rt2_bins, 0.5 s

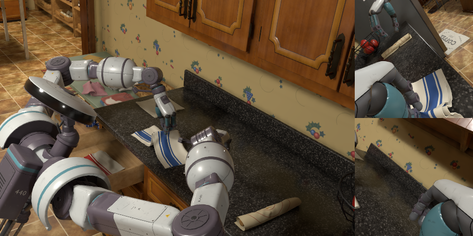R 669 -233 1079, 32 14 -94, 85 39 35, 40, tips 21 28 153, 30 88 155, 6 88 155. L 695 134 1010, 12 -1 -99, -1 100 -1, 0, tips 22 -51 152, 33 -67 155, 7 -53 151. Base. Camera -306 -1171 1957, 55 68 -47, 79 -60 6

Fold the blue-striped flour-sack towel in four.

0 128 128 128 128 128 128 169 128 128 128 128 128 128 128 128 128 129 128 157 128 128 128 255 128 128 128 128 128 128 128 128 128 128 128 128
